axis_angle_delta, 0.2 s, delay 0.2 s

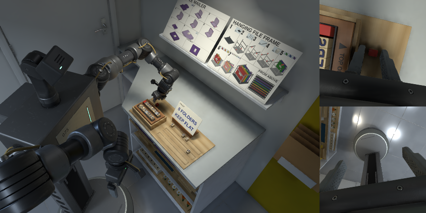R 372 -110 433, 0 0 -100, 0 -100 0, 110. L 240 647 74, -33 18 -93, 54 84 -3, 31. Camera 598 -426 1223, -20 65 -73, 94 33 3

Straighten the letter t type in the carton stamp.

right position: -0.1 0.0 0.0; rotation: 0.48 -0.83 0.30 0.1
left position: -4.4 -5.8 5.1; rotation: -0.96 -0.26 0.13 21.6
